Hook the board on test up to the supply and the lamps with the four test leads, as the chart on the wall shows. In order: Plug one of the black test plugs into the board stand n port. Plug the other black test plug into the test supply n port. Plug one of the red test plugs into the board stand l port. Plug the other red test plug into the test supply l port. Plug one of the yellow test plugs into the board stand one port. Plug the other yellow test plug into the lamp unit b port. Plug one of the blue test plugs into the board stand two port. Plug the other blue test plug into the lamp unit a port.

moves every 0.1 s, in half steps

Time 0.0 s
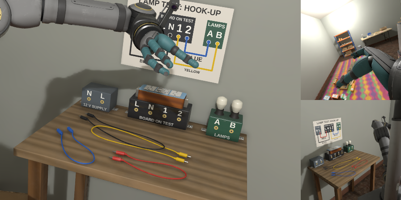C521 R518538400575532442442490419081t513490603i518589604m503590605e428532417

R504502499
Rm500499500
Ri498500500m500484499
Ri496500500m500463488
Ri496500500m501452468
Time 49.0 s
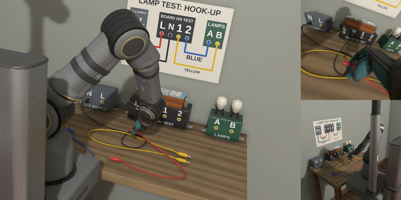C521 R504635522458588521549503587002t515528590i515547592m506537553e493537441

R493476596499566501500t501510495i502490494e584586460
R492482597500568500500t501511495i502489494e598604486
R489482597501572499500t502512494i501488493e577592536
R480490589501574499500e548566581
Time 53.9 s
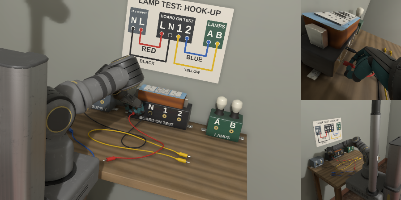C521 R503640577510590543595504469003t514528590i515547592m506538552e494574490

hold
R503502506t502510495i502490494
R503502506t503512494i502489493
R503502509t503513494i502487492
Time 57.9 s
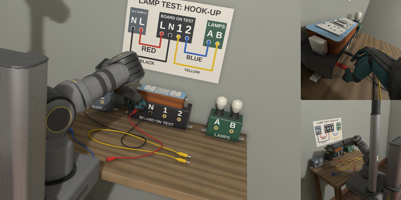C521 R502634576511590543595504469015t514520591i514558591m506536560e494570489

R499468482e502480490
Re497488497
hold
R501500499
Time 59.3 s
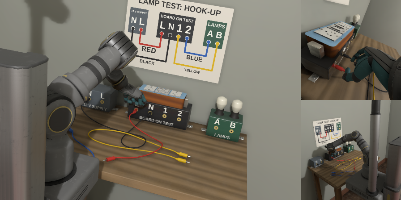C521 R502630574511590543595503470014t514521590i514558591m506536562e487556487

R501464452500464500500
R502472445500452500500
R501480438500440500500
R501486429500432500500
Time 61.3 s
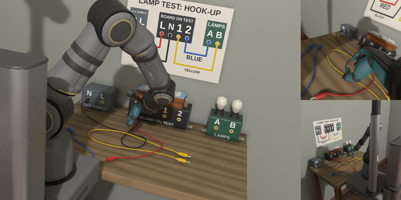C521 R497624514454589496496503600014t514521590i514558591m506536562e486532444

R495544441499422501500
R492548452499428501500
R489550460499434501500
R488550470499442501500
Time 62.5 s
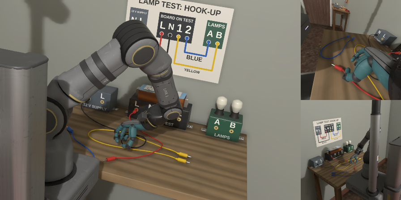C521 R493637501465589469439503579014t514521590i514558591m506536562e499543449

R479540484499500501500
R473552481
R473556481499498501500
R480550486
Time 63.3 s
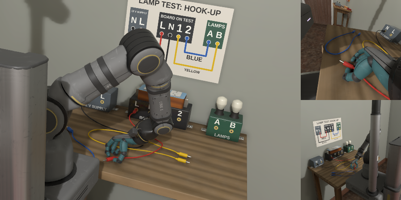C521 R487649497465588468438504578014t514521590i514558591m506536562e503547449

hold
R503504500
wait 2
Rt500504500i500496501
R503504500
Rt500504500i500495500
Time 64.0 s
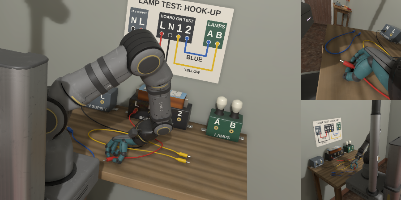C521 R488649497465588468438504578012t514522591i514556592m506536562e503548449

Rt500503500i500495500
Ri500495500
Rt500502500i500495500
R501504501t500502500i500495500
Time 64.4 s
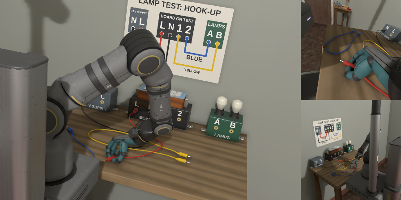C521 R488649497465588468438503578005t514526591i515550592m506536562e504548449

Rt500503500i500495500
Rt500500499i500499499
Rt501502498i501497498m500500498
Rt501505496i501495496m500500497
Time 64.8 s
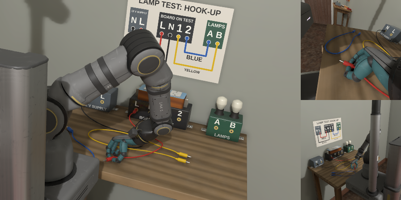C521 R488649497465588468438504578004t514526590i515548591m506536562e504548449

R503504500t501504498i501497498
Rt500503499i500497499m500500497
Rm500500497
hold
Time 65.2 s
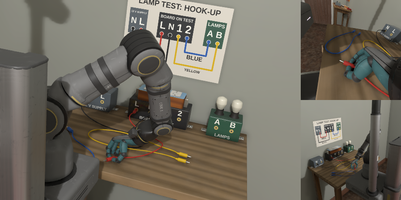C521 R488650497465588468438504578003t515527590i515548591m506536558e504548449

R503490503500502500500t500505498i501495498m500500497
R501468507500508500500
R500448514500518500500t501506498i501494498m500500498
R497438520500532500500m500501498
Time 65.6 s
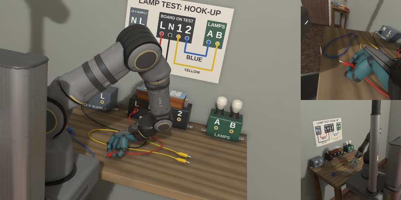C521 R487644498464588470442504581002t515527590i516547592m506536555e501545448

R498438533500546500500
R501440547500558500500m500501498
R506446567500566500500
R511452586501572501500i501494497
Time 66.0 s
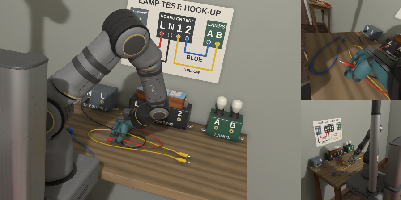C521 R487635506457588482469504595003t515527590i515547592m506538553e493537445

R513464602501576501500t501508497i502493496
R508478615501578501500t501509496i502492495
R497490620501578501500t501510495i502491494
R485498623500580500500t501511495i501490494
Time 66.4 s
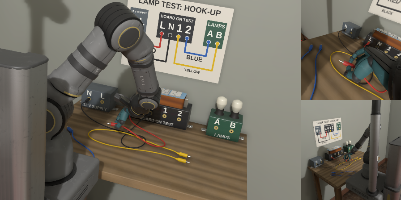C521 R487631524453588501509504600002t514527590i519546591m506538553e489534447

R473500621500580500500t502512494i500489493
R462504615500580500500
R452504608500580500500e590578504
R446502602500580500500e600598526
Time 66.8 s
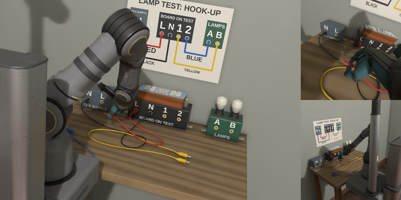C521 R481632542457588519549505587002t515528590i516546591m506538553e493538450

R446496597501580499500e577594562
R444494591503580497500e532572602
R441496577503580497500e494548626
R440500559501580499500
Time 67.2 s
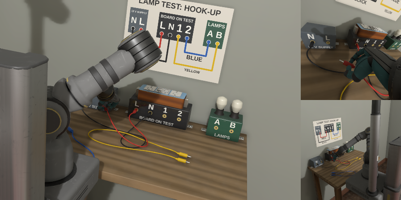C521 R473631557470589535581504559002t515528590i516546591m506538553e502550460

R444502546501580499500
R451508545501580499500
R460516550501578499500
R465524562501576499500e417564630
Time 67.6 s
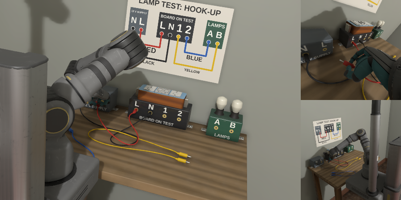C521 R467631563485588544597504525002t515528590i516546591m506538553e494554479

R472530569500572497500
R479534568499566499500
R488532562499556499500
R495530555500544500500
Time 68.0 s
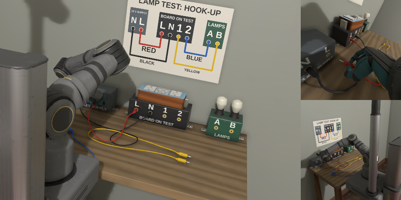C521 R463636574502589546599504489002t515528590i516546591m506538553e483565495

R501524544501530499500
R504516527501518499500
hold
Rt502511495i501491495
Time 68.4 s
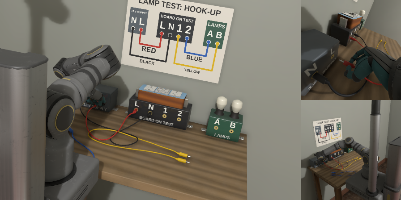C521 R464639580509588546597503475002t515528590i516546591m506538553e476571500

Rt502507497i501495497
Rt502506498i500496498
hold
hold
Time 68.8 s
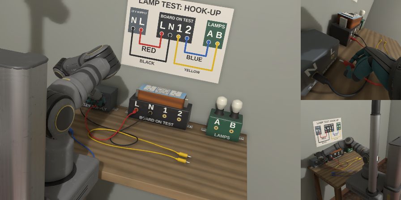C521 R464639580509588546597503475003t516527590i516547591m506538553e476571500

hold
hold
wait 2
R507506507497500503500
R511512517494502503500
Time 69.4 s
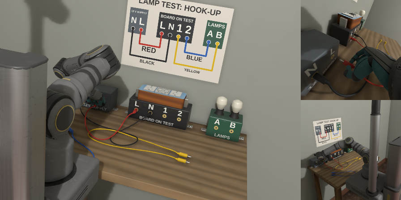C521 R464639580509588546597503475003t516527591i515547591m506538553e476571500

R514514523491502503500
R512512524491502503500
R508506520494502503500
R507502516
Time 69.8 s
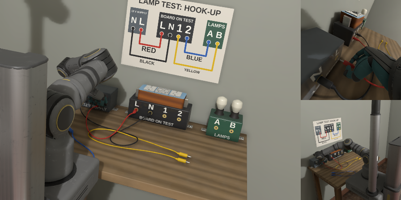C521 R465640583508591542596503474003t516527591i515547591m506538553e474574502

R505502511499500501500
R504500510
R506502509
hold
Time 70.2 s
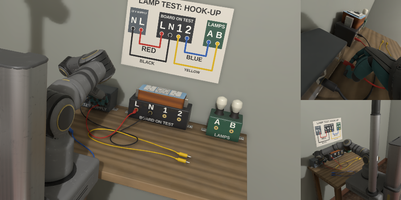C521 R466640585508591541596504474003t516527591i515547591m506538553e472575503

R504502504
hold
hold
hold
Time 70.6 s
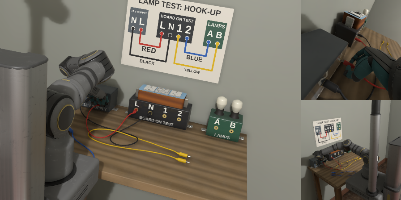C521 R466640586508591541596504474003t516527591i515547591m506538553e472576503

hold
Rt500508496i501493496
R503502500500502500500
Rt500509496i501492496
R501502501
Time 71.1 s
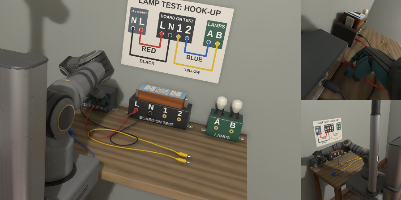C521 R466640586508591541596504473002t515528590i515547591m506538553e472576503

R503502503
hold
R504502504
R503502506t502510496i502490495
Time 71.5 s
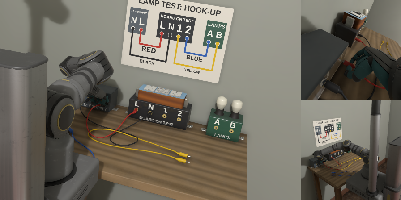C521 R466640587508591541596504473002t514528590i515547591m506538553e471576504

R503502509t502512495i502489494
R503500511t503513493i503487492
R504498513t503515492i503485491
R503498514t502516491i502483489
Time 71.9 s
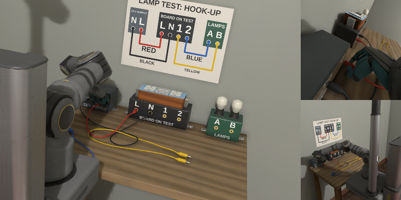C521 R466640588508591541596504473001t514529590i515547592m506538553e470577504

R504500513i504483489
R504502513t503516491
R504504513i504483488
R504506513
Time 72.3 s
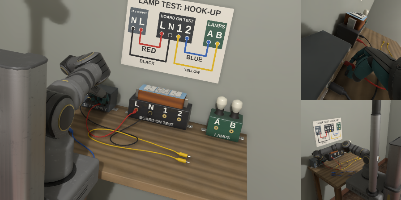C521 R466640589508591541596504473001t513529590i515548592m506538553e469578504

R504508513
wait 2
R501504507
R503502509
hold
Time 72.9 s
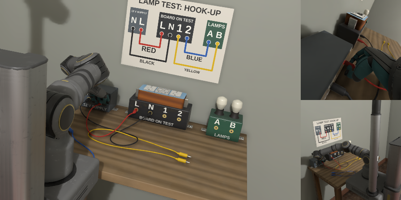C521 R467640590508591541596504473001t514529590i515547592m506538553e468579505

R503500509
hold
hold
R503502500
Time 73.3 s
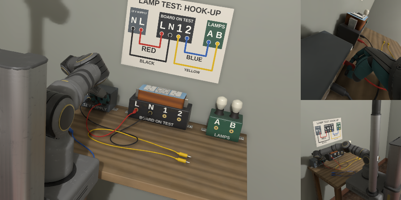C521 R467640590508591541596504473001t513529590i515548592m506538553e468579505

R504502493
R504502490
R504502490
R503502492
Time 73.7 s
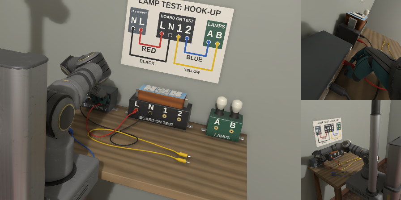C521 R467640589508591541596504473001t515529590i515547592m506538553e469578504

Rt502513494i503487492
Rt502514493i503487491
Rt502515491i503485490
Rt502517490i504484489
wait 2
R503502497t501509496i502491495
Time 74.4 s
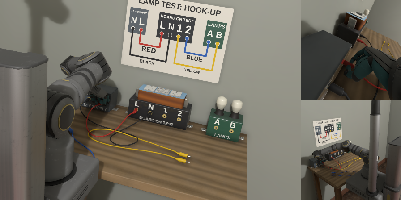C521 R467640589508591541596504473002t516528591i516547592m506538553e470577504

Rt501500500i501500500
Rt500499500i500501500
Rt500498500i499502500
Rt500498499i499502499
R501500499t500498500i500502500
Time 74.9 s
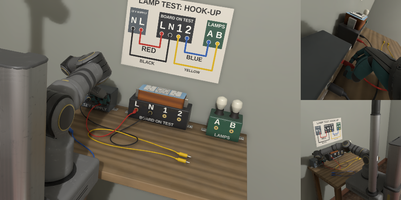C521 R467640589508591541596504473006t516525591i516549592m506538553e470577504

R501494496t499493500i499509500m500499504
R500484492t498493501i498508500m500499506
R500468483t498496500m500499507
R498456477t499501500m499500505
